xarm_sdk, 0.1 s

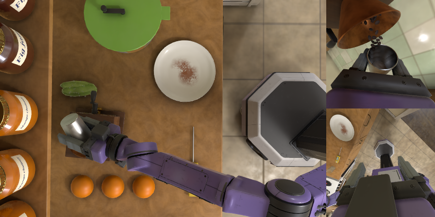R 424 20 477, 0 0 -100, 0 -100 0, 94. L 643 680 241, 85 43 -32, -16 78 61, 61. Camera 500 489 1164, 2 -2 -100, -70 -71 0
right.set_servo_cartesian([423.9, 20.4, 476.8, -180.0, 0.0, 0.0])
right.set_gripper_position(850)
left.set_servo_cartesian([643.0, 680.3, 241.3, 117.7, 46.4, 137.5])
left.set_gripper_position(549)

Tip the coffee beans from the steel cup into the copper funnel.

right.set_servo_cartesian([423.8, 20.3, 476.8, -180.0, 0.0, 0.0])
left.set_servo_cartesian([641.1, 682.7, 239.6, 119.9, 50.8, 140.7])
left.set_gripper_position(461)
